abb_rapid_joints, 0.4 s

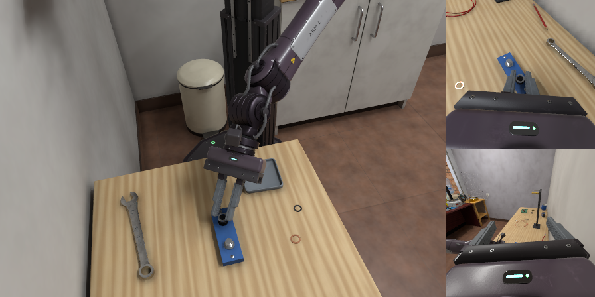R joints 6 30 -27 120 -31 -6 -148, 473 46 428, 48 87 -7, 88 -48 6, 110. L joints -4 23 -21 75 12 -21 -147, 538 305 45, 76 13 -64, 17 -98 1, 19. Torso joints 930. Camera 862 558 647, -56 -41 -72, -54 84 -7
T_ROB_R: MoveAbsJ [6.1,30.5,-27.2,120.1,-30.8,-5.9,-147.6], vmax, fine, tool0;
T_ROB_R: g_MoveTo 110.0;
T_ROB_L: MoveAbsJ [-4.4,22.8,-21.3,74.8,12.2,-20.6,-146.6], vmax, fine, tool0;
T_ROB_L: g_MoveTo 19.3;
Set_torso [930.2];

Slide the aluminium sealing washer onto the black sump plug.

T_ROB_L: MoveAbsJ [-4.1,22.5,-21.5,73.9,12.3,-20.0,-146.6], vmax, fine, tool0;
T_ROB_L: g_MoveTo 15.4;
